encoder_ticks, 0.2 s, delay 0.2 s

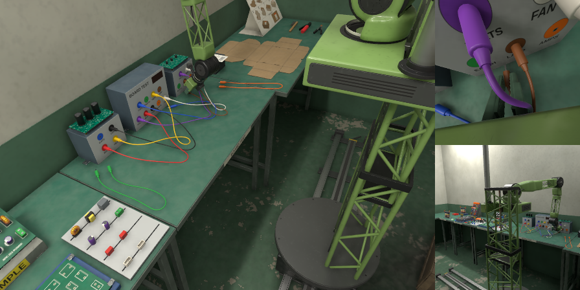R joints 12 80 110 -2 -50 -1, 849 -159 5, 63 -10 -77, -16 -99 1, 12. Torso joints 979. Base. Camera 35 919 790, 39 -65 -65, -88 -48 -5
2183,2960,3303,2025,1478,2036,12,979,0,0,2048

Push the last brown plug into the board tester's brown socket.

2155,2927,3374,2047,1440,2043,0,979,0,0,2048
